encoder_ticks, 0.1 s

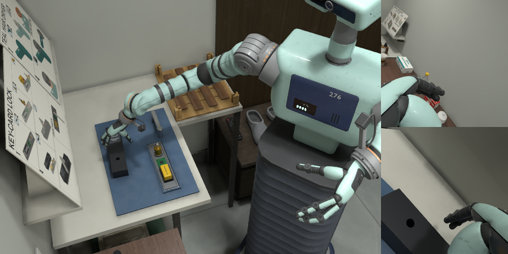R joints -20 42 26 86 51 -60 34, 252 -662 87, -3 -2 -100, 75 -66 -1, 81, tips 13 -9 104, 18 88 105, 3 88 105. L joints 82 71 -44 120 -133 73 -66, 481 94 619, 33 -87 -37, -89 -42 19, 81, tips 13 10 103, 18 -89 104, 3 -89 105. Torso joints 389. Base. Camera 965 190 1261, -57 -41 -72, -56 83 -3
1817,2529,2348,3025,2625,1368,2431,81,13,-9,104,18,88,105,3,88,105,2980,2853,1552,3417,533,2873,1292,81,13,10,103,18,-89,104,3,-89,105,389,0,0,2048

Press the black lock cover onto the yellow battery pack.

1831,2552,2351,2960,2673,1410,2376,81,13,-10,103,18,87,105,3,88,105,2980,2854,1552,3417,534,2873,1291,81,13,10,103,18,-89,104,3,-89,105,389,0,0,2048
